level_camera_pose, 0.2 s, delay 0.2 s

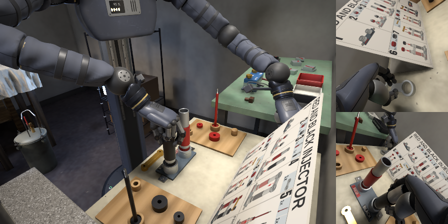R -20 352 474, 5 100 -4, 98 -6 -18, 30, tips 13 25 124, 24 71 126, 6 69 125, -10 41 61, -22 40 56. L 367 410 530, 17 99 -3, 6 2 100, 13, tips 16 -34 123, 23 -61 124, 6 -62 124, -10 -40 65, -22 -39 59. Base. Camera 475, -3 47 88, 100 6 0
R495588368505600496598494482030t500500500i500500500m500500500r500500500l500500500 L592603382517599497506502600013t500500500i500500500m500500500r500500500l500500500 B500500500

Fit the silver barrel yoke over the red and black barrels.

R495589368504600496598495482015t502516496i499490498m499492498r500500498l500501498 L587605386503600501457501590019t500504502i500498501m500498501l501500500
